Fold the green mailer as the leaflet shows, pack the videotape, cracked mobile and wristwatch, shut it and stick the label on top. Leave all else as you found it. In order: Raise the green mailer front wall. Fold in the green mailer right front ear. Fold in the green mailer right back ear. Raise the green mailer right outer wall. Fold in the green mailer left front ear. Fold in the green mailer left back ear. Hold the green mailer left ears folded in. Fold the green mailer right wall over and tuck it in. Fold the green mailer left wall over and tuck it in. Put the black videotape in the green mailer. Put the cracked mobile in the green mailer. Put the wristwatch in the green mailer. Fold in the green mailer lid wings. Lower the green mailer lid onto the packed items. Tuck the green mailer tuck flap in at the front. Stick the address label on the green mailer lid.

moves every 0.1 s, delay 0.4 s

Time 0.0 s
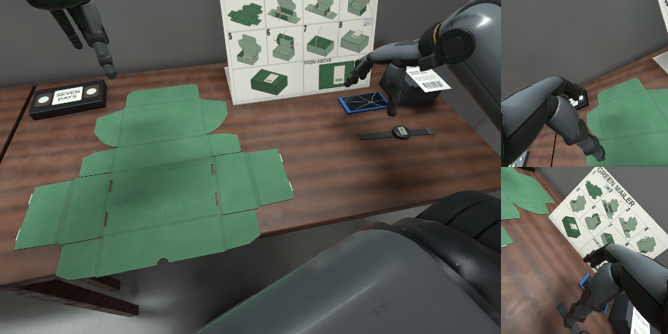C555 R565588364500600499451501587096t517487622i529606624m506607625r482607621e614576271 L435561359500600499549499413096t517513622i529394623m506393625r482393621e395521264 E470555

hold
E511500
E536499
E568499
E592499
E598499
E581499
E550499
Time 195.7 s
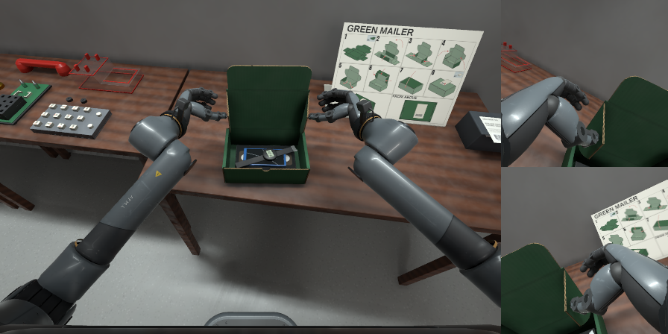C554 R544612383423547543546494588053t517509623i526578624m506579624r485579621e607598259 L478611385579546540543506410053t517490623i526422625m506421625r485421621e412612265 E500554

R491500505500484500500t501499501e500439539 L511500505499516500500
R494499506499488499500t501499500i500503500m500503500r500503500 L518499501500516499500t500502500i500497500m500497500r500497500e489434541
R495500504499491499500 L520500498499513499500e498429541
R496501502500493500500t501501500 L504500502499506500500t500501501e504429534
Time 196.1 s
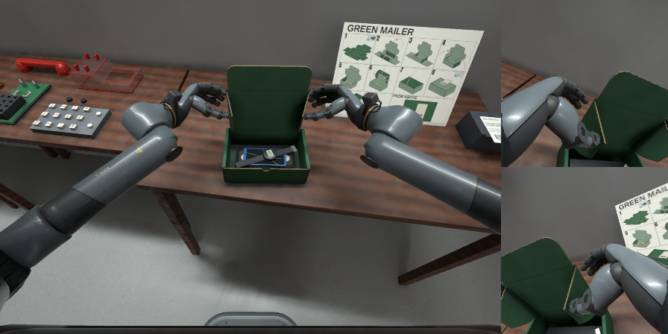C555 R540612385414547521521494598060t517506623i527582625m506582624r484582621e616578272 L482611386587546518517506402060t517494623i527418625m506418625r484417621e398596277 E500554

R496501501500493500500 L490499508500501501500t500499501e507442523
R495500501500494500500t500502500 L491498508501502501500e510464516
R494500502500494499500t500502500 L500500503500506501500t500496500e511481512
R496501501500496499500t500502500 L503502499499505501500t500496500
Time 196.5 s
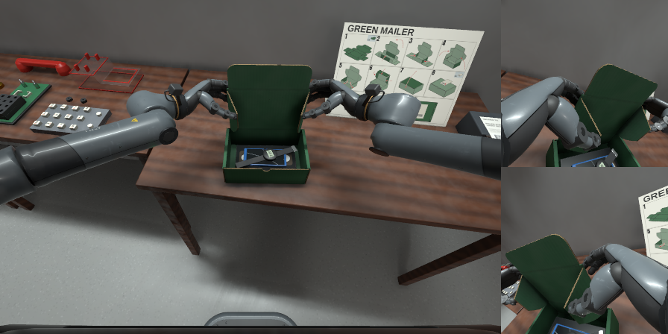C555 R538612386412547505502495600066t517504624i527585625m506586624r484586621e614558285 L490611386589545498495506400065t517496623i527414625m506414625r484414621e393569293 E500554

R498500501 L502502498499502500500t500495500
Rt499502500 L502501499
Rt499502500 Lt500497500
Rt499502500 Lt500497500
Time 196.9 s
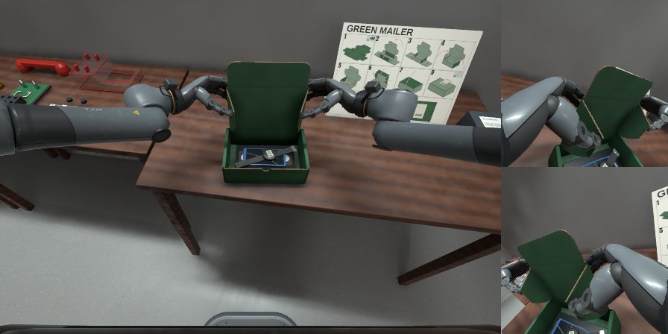C554 R536612387412547496493495600064t518505624i527586625m506586624r484586621e611554291 L487610389589546494490507401066t517497624i527414625m506414625r484414621e397551302 E500554

Rt500502500
R500501499t500501500i500499500r500498500 L500501499t500498500r500502500
R501502496501500500500t500505500i500496500m500498500 L500502496501501500500t500493500i500504500m500502500
R502504493502500500500t500510500i500494500m500497500r500496500 L500504492503501500500t500484499i499509499m500505499r500504500
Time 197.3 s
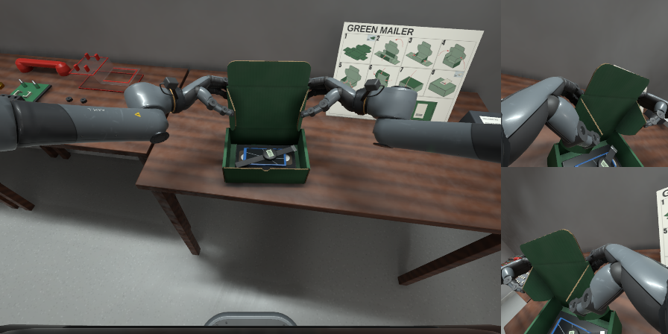C554 R536612387412547495491495599063t517506624i527586625m506586624r484586621e610553292 L487610388588546492488506401063t517493624i527414625m506414625r484414621e398550303 E500554

R502505491503499500500t501516499i499491500m500495500 L501506489504501500500t501473496i499515499m500509499
R501506489504499501500t501514499i499492500m500495500r501494500 L500508488506501499500t500502500i500501500m500502500
R500507488507499501500t501514498i499492499m500494499r501494500 L500510486508502499500t500511501
R499510486509499501500t501504500i500497500m500498500 L500512485509502499500t500516501
R499512485510498502500t500503500i500494500m500495500r501493500 L501511486510502498500t500510500i500498500
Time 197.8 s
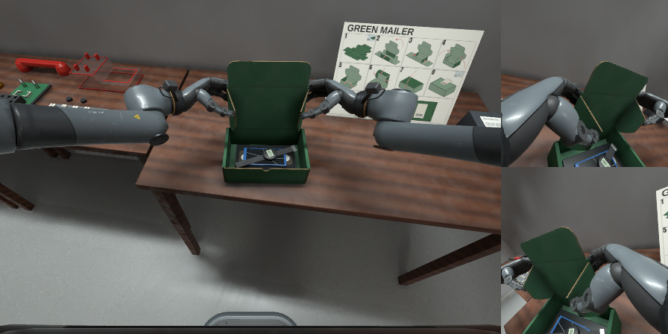C555 R536612386412547495491494599059t517509624i527583625m506585624r484585621e611554290 L487611387588546492487507401057t517489624i527416625m506415625r484415621e396552301 E500554

R499513485511498502500t500499500i500495500r501493500 L500512487511501498500t500506500i500499500
R499514486511498501500t499499500r501494499e502517489 L501513487511502498500i500501500
R499516486511498501500r500498499e500517492 L501513488511502498500t501501500i500501500
R499518487512498502500t499500500i500498500 L500514489511502498500t501499500
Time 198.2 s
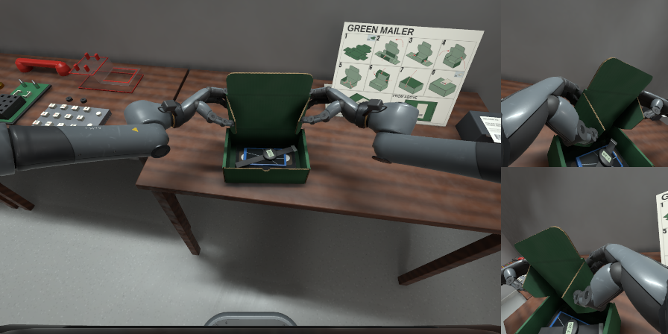C555 R536616380412547498489484598038t517523623i526577624m506578624r485577621e614560285 L487615381589546495485519403053t517488624i527418625m506418624r484418621e393559296 E500554

R499519488511498502500i500499500r500499500 L500515490511502498500t501498500
R498519490511498502500r500499500 L501516492511502498500t501497500
R498521490511497502500t500499500r500499500 L501516493511502497500t501496500
R498521491511497502500i501500500r500499500 L500516494512502497500t500498500
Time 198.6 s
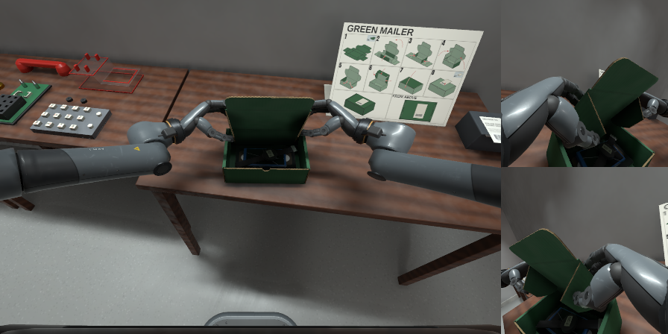C554 R536620375411545503487467593037t517521623i526573625m506575624r485574621e615568281 L487621376590544500483535408059t516494623i527418625m506418624r484418621e392567293 E500554

R498519493509498502500r500499500 L500515495510502498500t500492500i500504500m500502500r500501500
R498513496505499501500r500499500 L500509497t501486500i499507500m500504500
Rr500499500 Lt501484499i499507499r500502500
Rt501501500r500499500 Lt501492500i500504500r500502500
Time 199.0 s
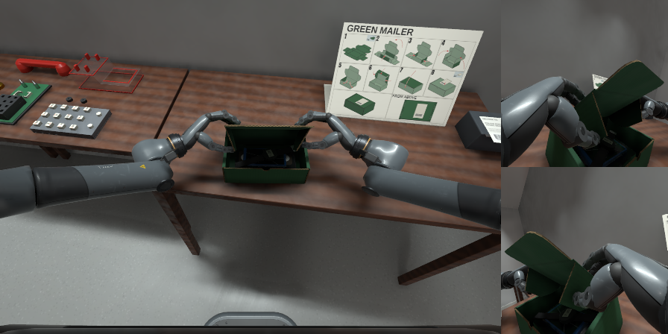C554 R536626371409541508485451586038t516520623i526573625m506575624r485577621e613576279 L487626372591541504482549415059t517493623i527419625m506418624r484418621e393574292 E500554

Rm500499500r500499500 Lt501496500i500504500m500505500r500501500
Lt500499500i500502500
R502503501497499500500r500499500 L497500501498501500500i500501500m500503500
R511501501495498500500t500501500m500499500r500499500 L487499502496502500500t500499500i500499500m500499500r500501500
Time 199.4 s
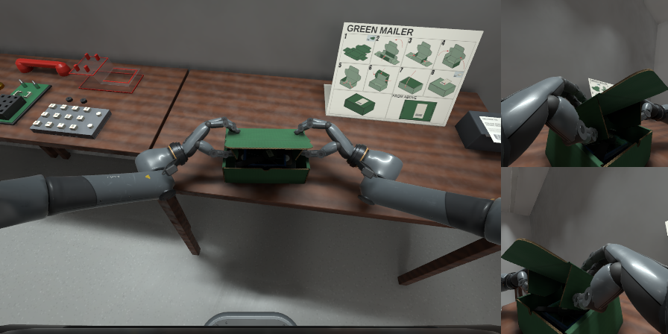C554 R535631369408538511485440579040t516518623i526573625m506576624r485579621e611580278 L487631370592538507482559422045t517484623i526425624m506421625r484417621e395578292 E500554

R520499503492498498500t500499500i500501500m500501500r500501500 L479499503493500500500
R526495505488499496500t500498500i500502500m500501500 L479501501491495497500t501500500i500498500m500498500r500499500e490491493
R527487506487501493500t500497500i500503500m500502500r500502500 L483501500490490494500t500501500i500497500m500498500r500498500
R522478509488503490500t500496500i501506500m500503500r500504500 L485502499489488493500t500503500i500498500m500497500r500497500
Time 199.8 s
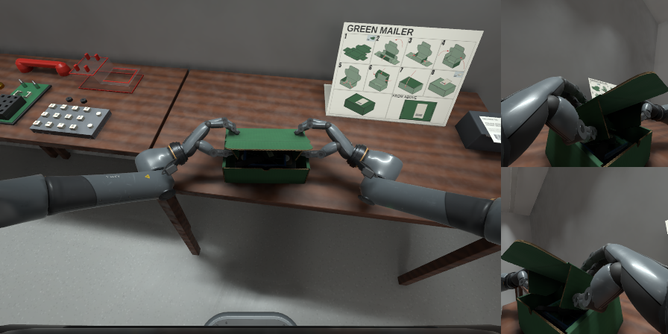C554 R536631368408538510484441579041t516518623i526573625m506576624r484580621e611580279 L487630370592538506481558421042t516483623i526427624m506422625r484417621e395577292 E500554

R515471511491506488500t501491500i501511500m500509500r499509500 L486502499490487492500t500507500i501492500m500493500r499493500
R510467512493507486500m500507500r499506500 L487502500490486492500t500513500i501486500m500489499r499488500
R507466513495508485500r500502499 L487503500490486493500t500517500i502483500m500485499r499486499
R506465513496508485500r500498500 L488502499491486493500t500519500i502483500m500483500r499487500
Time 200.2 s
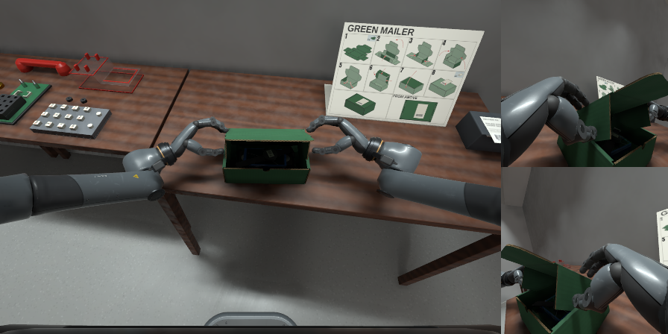C555 R546629370410544503480455587044t516516623i526575625m506578625r484582621e615571279 L479631371593535508489549413045t517483624i526424625m506420625r484417621e392575289 E500554

R504466513496508485500r500498500 L488502499491486492500t501517498i501485499m500483499r499485497e494502488
R500468513496508485500 L488502500490486492500t501511498m500491500r499489498
R495472512496507485500 L488502500490486493500i500496499r500495499
R488476511498507485500 L488503500490486493500r500501501
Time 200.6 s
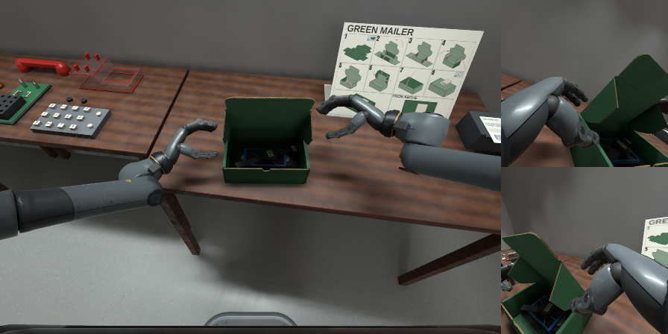C555 R551618375420559504481468593061t516508623i527585625m506586625r484589621e620556276 L473631371594527520509536407064t516492624i527413625m506411625r483407622e388577282 E500554

R481479510499507485500 L490502501491487493500r500503502
R474482509499506484500 L495503501491487493500
R469484509500506483500 L503504501492488493500
R467486509501507483500 L514504502495493496500r500501500
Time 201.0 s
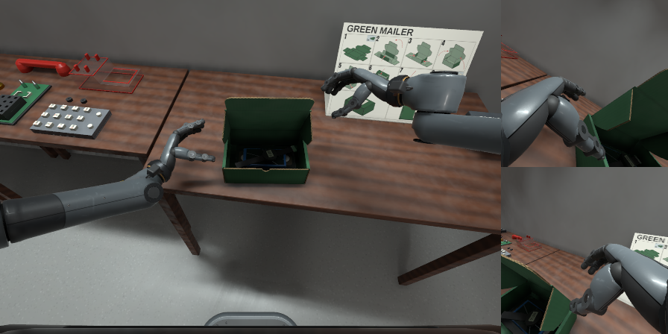C554 R552604381438578509487479597063t517507623i527586625m506586625r484587621e619539278 L467632372590520538535518408096t517512622i529395624m506393624r482390619e385578277 E500554

R464487508500507483500e460465523 L519504503
R458490507500506484500e458476525 L513502502
R452495504500506485500e459488527
R448498501500505487500e461499527 L500500500
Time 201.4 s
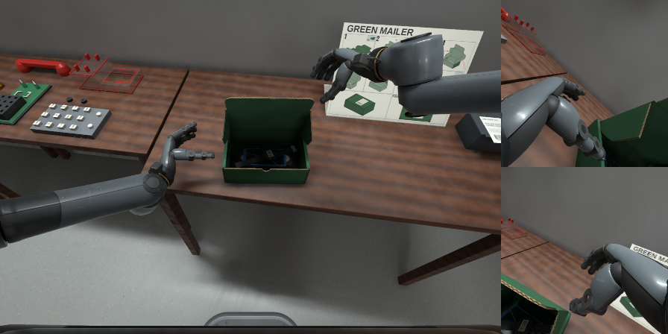C554 R543596385459590513493483598063t517507623i527586625m506586625r484587621e608520287 L465633373583517552553502415096t517513622i529394624m506393625r482392621e385578277 E500554

R447503498499503490500
R449505498499502492500 L500500500
R454503499500502493500
R463503498500502494500e461499512
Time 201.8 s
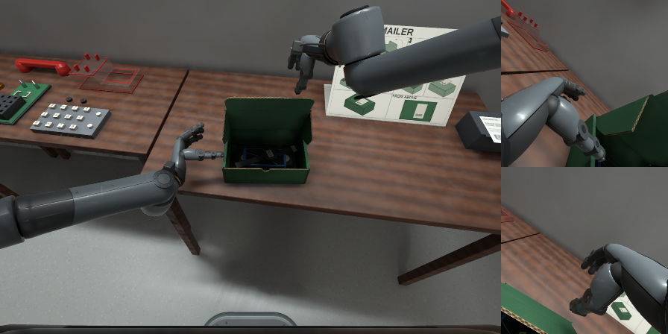C555 R527592389483597517499483599063t517507623i527586625m506586625r484587621e591509297 L470634373582517554555500416096t517513622i529394624m506393625r482393621e388580279 E500554

R474502498500502496500e471499507
R487501499e486500503
hold
hold
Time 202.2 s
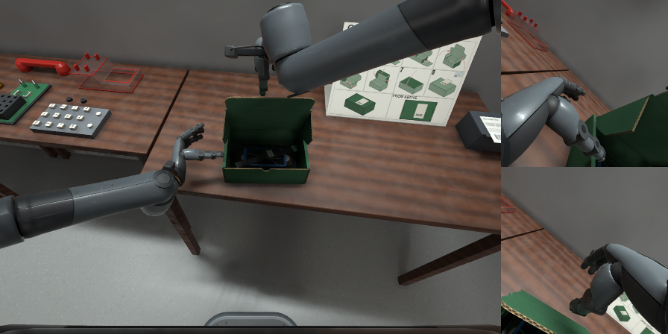C555 R506593389497599516501484599063t517507623i527586625m506586625r484587621e573509307 L470634373582517554555500416096t517513622i529394624m506393625r482393621e388580279 E500554

hold
hold
hold
L499500500
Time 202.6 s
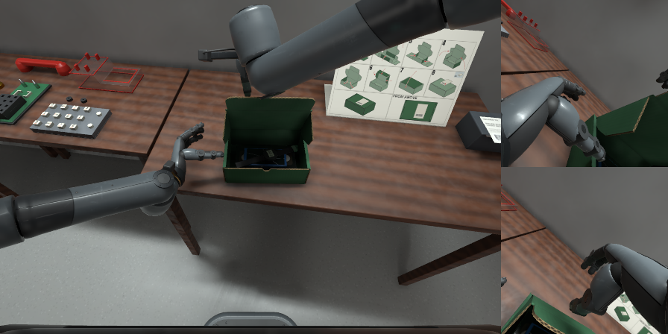C555 R499594389501599516502484599063t517507623i527586625m506586625r484587621e565509309 L471634373583517554555500416096t517513622i529394624m506393625r482393621e388580280 E500554

hold
hold
hold
L508500499
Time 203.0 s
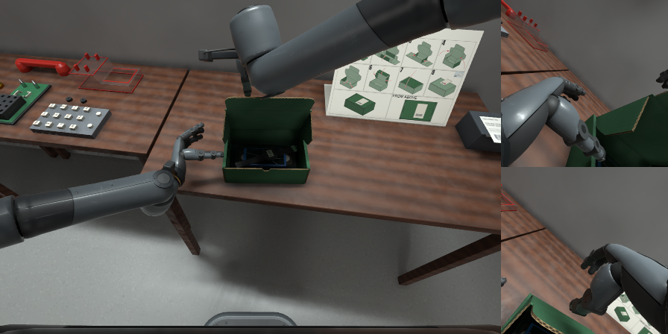C555 R499594389501599516502484599063t517507623i527586625m506586625r484587621e565509309 L470634373583517554555500416096t517513622i529394624m506393625r482393621e388580279 E500554

R500501499 L515501498
R502505492 L517504499
R503510485499500500500 L514508499
R502512479 L508510499e508506505
R501512476500500500500 L503511499
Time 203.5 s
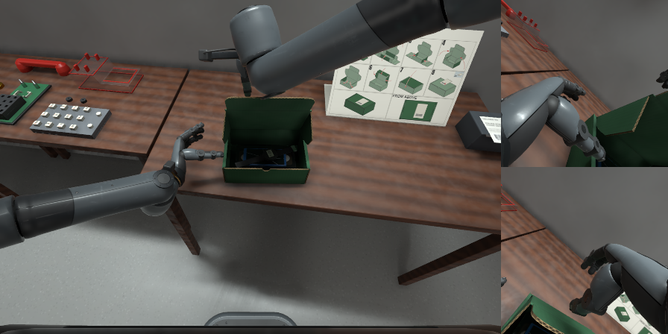C555 R499594389501599516502484599063t517507623i527586625m506586625r484587621e565509309 L471634373582517554555500416096t517513622i529394624m506393625r482393621e388581280 E500554

R500513474502500500500 L501507500
R500514473503500500500e504502500
R500516471507500499500t500492501e502503501 L499502500
R500512474511500499500t500493501e501506502 Lt497499500
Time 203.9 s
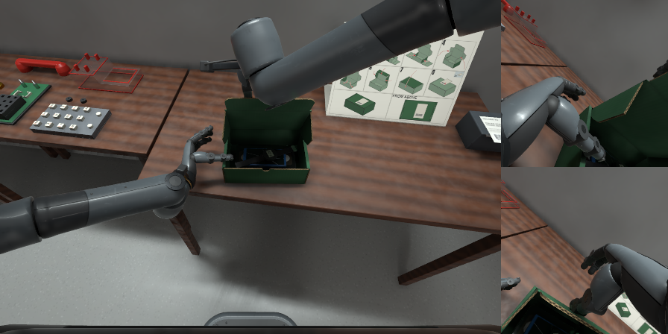C555 R500598383501599515502485599061t517509623i527586625m506586625r484587621e567509308 L477637373582517554555500416096t517513622i529394624m506393625r482393621e391584282 E500554

R499510476508500500500t500495500e500505502 Lt497498500
R499509478504500500500e499505503 Lt496498500
R500511481e499504503
R500515484500499500500t500494500e497506504
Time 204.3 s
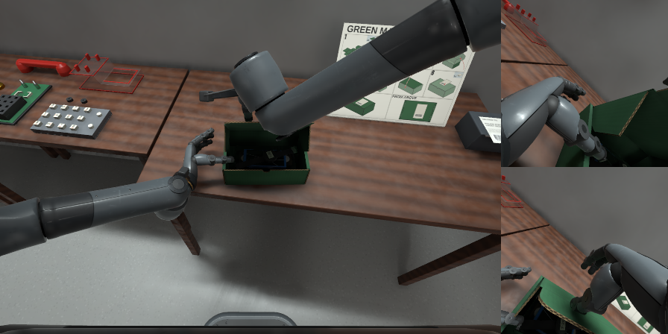C554 R500603372501598521502479598060t517509623i527586625m506586625r484587621e569510309 L477639373583517554554500416096t519514622i529394624m506393625r482393621e392585282 E500554

R500519489t500491500 Lt497497501
R500523493t500488500
R500526498t500486500 Lt498495501
R500527502t500485499
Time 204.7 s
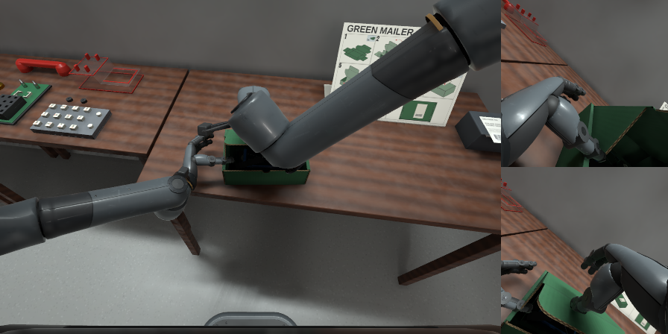C554 R500606363501595530502470595058t517512624i527586625m506586625r484587621e569512310 L477639373583517553554499416096t518514621i529394624m506393625r482393621e392585282 E500554

R500524508t500488499e498521508
R501520512t500494499e503524507 Lt498497501
R501517514t500498500e502520506
R501514516t500501500 Lt498497501
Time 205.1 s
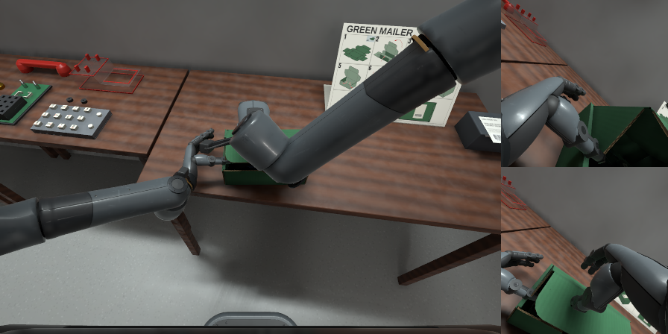C554 R499613360501595530501470595060t517510624i527586625m506586625r484587621e568517312 L477639373583518553554499416096t517513622i529394624m506393625r482393621e392585283 E500554

R500512517t500503501 Lt498496500
R501510515t500505501
R501504505t500506501
R501497494t500508500 Lt498498500
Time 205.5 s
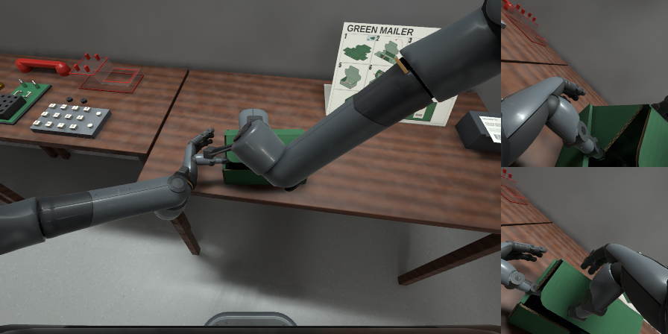C554 R499621364501596529501471596071t517499623i527586625m506586625r484587621e568525315 L477639373583518554554499416096t517512622i529394624m506393625r482393621e392585283 E500554

R500492487t500508500
R500489486t500507500e501490497 L499500499
R501487488t500506500e501488496 L498496496
R501488491 L496491493
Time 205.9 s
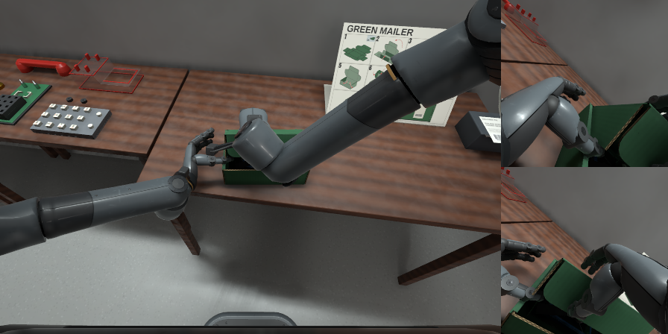C554 R499624367501596529501471596069t517501623i527586625m506586625r484587621e568528316 L477639373583517554555499416096t517509622i529394624m506393625r482393621e392585282 E500554

R500492496 L491490491
R500497499 L487493491t501504500
R500500500t500501500 L489500493t501505500
L494506497t501504500
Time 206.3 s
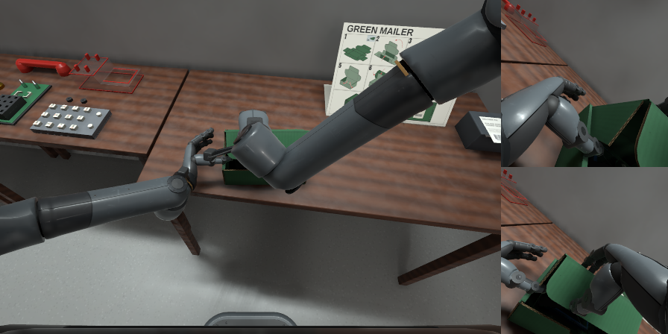C554 R499620361501596529501470596062t517508623i527586625m506586625r484587621e569524314 L477638372583518554555499416096t517507622i529394624m506393625r482393621e391584282 E500554

Rt500500501 L497512499
L499513500
L500508500
Rt500499500 Lt496501500
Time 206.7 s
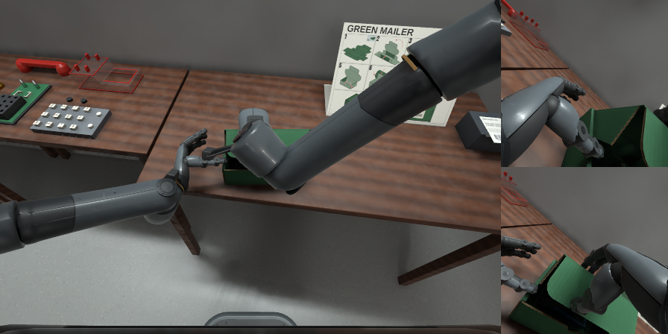C554 R500617360501596530501470596060t517509623i527586625m506586625r484587621e570522314 L473636369582518554555500416096t516511622i529394624m506393625r482393621e388581279 E500554

Lt494501500
Lt493501499
R500502502t500499500 Lt492501499
R500505507498500500500t500499500 Lt491500499
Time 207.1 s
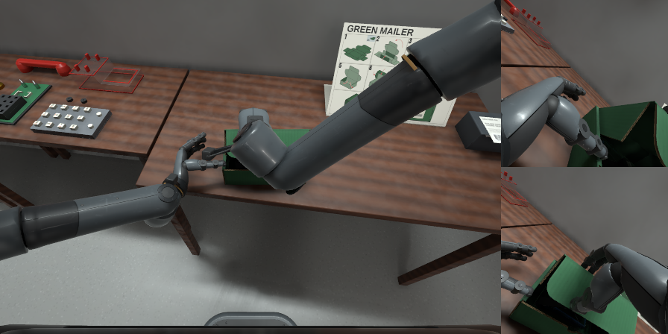C554 R500617360501596530501470596060t517509624i527586625m506586625r484587621e570522314 L472639369583517554555499416096t522513622i529394624m506393625r482393621e388583278 E500554

R500510514495499500500 Lt490500499
R501513518491499500500t501499499
R501513519488500500500e497501501 Lt490501499
R500514515490500500500t500502500e495502502 Lt489501499
